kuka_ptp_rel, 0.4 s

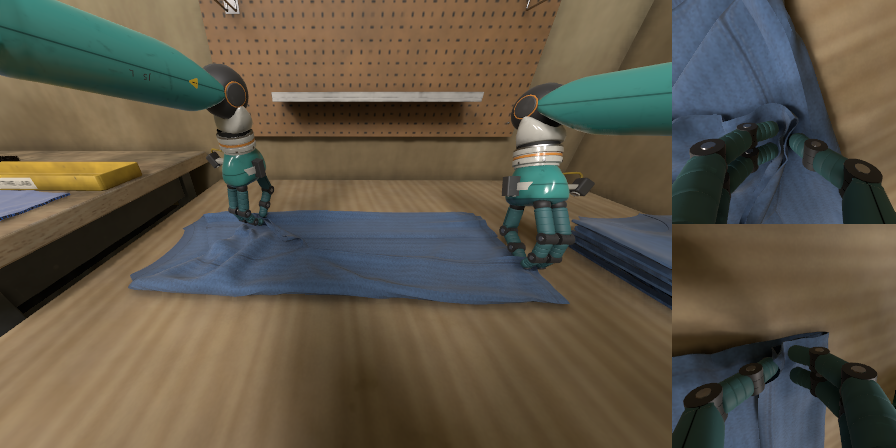R joints 69 41 -55 48 80 -106 -162, 496 -310 32, -42 0 -91, -91 0 42, 9, tips 0 -14 144, 12 12 145, -12 13 145. L joints 82 35 -79 53 -97 68 13, 631 178 38, 17 -1 -99, 90 -40 16, 10, tips 0 14 144, 12 -13 146, -12 -12 146. Torso joints 484. Base. Head 1 30. Camera 199 1 265, 87 1 -50, 2 -100 0

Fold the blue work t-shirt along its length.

R: PTP_REL {A1 -0.76, A2 1.38, A3 0.79, A4 2.87, A5 -0.14, A6 1.44, A7 1.03}
R: GRIP(37.7)
R: SET_thumb({thumb_x 0.0, thumb_y -2.5, thumb_z 0.3})
R: SET_index({index_x 0.0, index_y 2.4, index_z 0.1})
R: SET_middle({middle_x 0.0, middle_y 1.9, middle_z 0.3})
L: PTP_REL {A1 0.19, A2 -0.35, A3 -0.28, A4 -0.12, A5 -0.90, A6 -0.85, A7 0.62}
L: GRIP(37.9)
L: SET_thumb({thumb_x 0.0, thumb_y 2.4, thumb_z -0.2})
L: SET_index({index_x 0.0, index_y -2.3, index_z -0.1})
L: SET_middle({middle_x 0.0, middle_y -2.1, middle_z -0.3})
